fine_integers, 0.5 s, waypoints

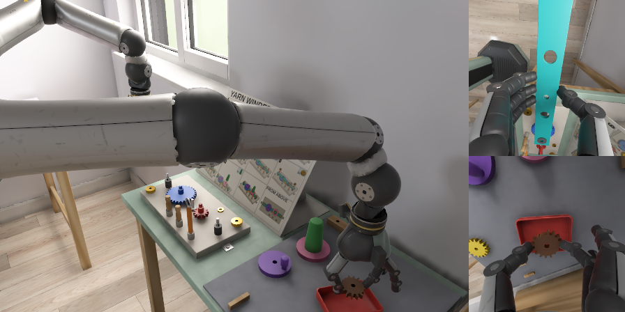R 668 -453 869, 0 1 -100, 95 -30 0, 42, tips 0 -32 145, 23 78 145, 0 28 146, -23 78 145. L 495 285 915, -5 0 -100, 99 11 -5, 30, tips 0 24 145, 23 -23 146, 0 -23 146, -23 -23 146. Base. Camera 215 -770 1422, 45 76 -47, 86 -51 -1
66784,-45349,86911,-25341,-18513,-121,4190,0,-3203,14491,2303,7779,14489,0,2757,14635,-2303,7753,14473,49461,28468,91529,-20656,-23144,567,3005,0,2442,14452,2303,-2331,14623,0,-2333,14611,-2303,-2340,14587,0,0,0

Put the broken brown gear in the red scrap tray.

66489,-45188,84729,-25250,-18615,-118,2695,0,-2091,14276,2303,7785,14483,0,1282,14273,-2303,7759,14466,49454,28463,91560,-20657,-23143,561,1525,0,130,13552,2303,-1018,14247,0,-908,14145,-2303,-869,14108,12,-5,1
